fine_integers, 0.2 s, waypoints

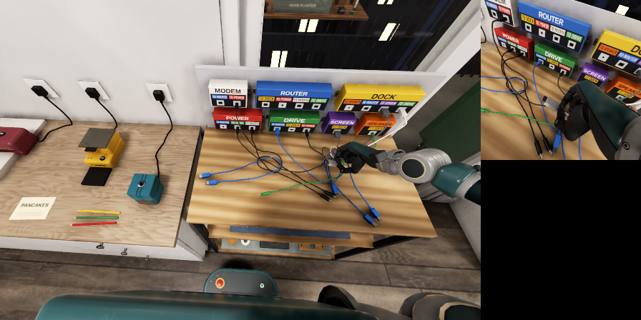R 464 -296 116, -3 39 -92, 100 9 1, 0, tips 18 40 106, 19 55 108, 7 45 63, -10 43 56, -22 42 51. Base. Head 3 57. Camera 122 -2 665, 54 3 -84, 5 -100 0
46422,-29629,11622,-18976,-20903,-3998,0,1763,4015,10591,1863,5532,10785,652,4487,6286,-979,4259,5589,-2180,4183,5088,0,0,0,501,10006

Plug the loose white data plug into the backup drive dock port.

46922,-28528,11296,-20625,-19596,-4311,0,1862,4715,10196,2030,4782,10330,652,4485,6296,-1068,4244,5605,-2130,4129,5122,1,-17,1,482,10004
